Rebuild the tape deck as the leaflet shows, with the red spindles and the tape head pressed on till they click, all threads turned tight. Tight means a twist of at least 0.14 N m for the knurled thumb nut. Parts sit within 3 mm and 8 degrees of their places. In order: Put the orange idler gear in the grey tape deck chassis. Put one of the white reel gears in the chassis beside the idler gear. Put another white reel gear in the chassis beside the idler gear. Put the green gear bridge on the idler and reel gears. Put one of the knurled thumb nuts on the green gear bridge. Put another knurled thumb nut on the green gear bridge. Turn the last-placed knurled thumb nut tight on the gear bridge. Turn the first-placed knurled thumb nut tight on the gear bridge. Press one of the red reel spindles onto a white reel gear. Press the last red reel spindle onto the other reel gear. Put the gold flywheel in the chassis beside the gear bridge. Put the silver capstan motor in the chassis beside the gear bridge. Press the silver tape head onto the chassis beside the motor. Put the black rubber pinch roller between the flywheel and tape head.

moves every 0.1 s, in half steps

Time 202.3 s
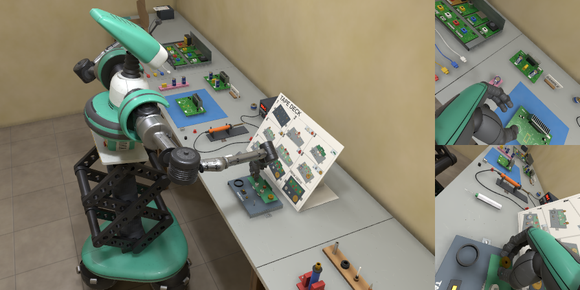C537 R546762554500600500490500599015t515530625i524559626m506560625r490540565l479539559e480699490 L447723731559560447478449417031t515476624i524430625m506430625r490460566l479461560e347723700

R500502500500516500500t501516495i499494497
R500502502498558500500i499492497m500493497r500500497
R500502502498594500500r500500497l500500498
R502502502500602500500t502514496i498493498l500500498
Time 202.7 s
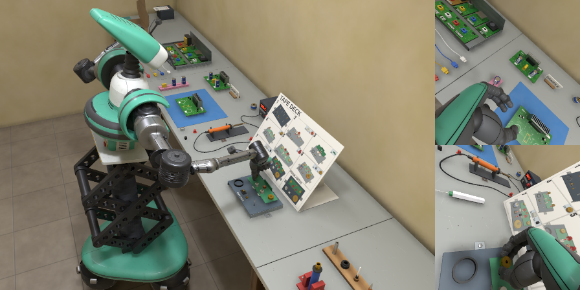C537 R546762554500600499533501594013t514531624i524558625m506560625r490540561l479540556e473698487 L447723731559560447478449417031t515476624i524430625m506430625r490460566l479461560e347723700

R502502500500596500500t503515496r500500497l500500498e450498478
R502502500500590500500r500500497l500501498
R504502500500588498500
R504502500500588498500i499494498r500501498l500501498
